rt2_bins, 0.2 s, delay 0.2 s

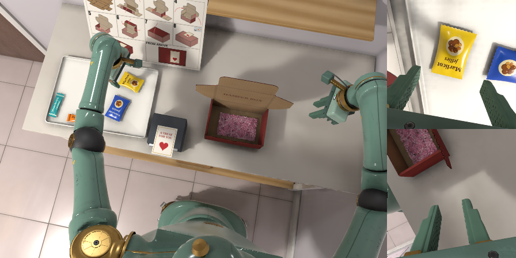R 549 -234 1012, -1 30 -95, 97 -24 -8, 29. L 585 417 876, 1 -1 -100, -97 22 -2, 81. Base. Camera 217 68 1923, 21 5 -98, 21 -98 -1

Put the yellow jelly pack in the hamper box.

0 128 128 128 128 128 128 187 127 120 109 128 128 125 85 128 128 128
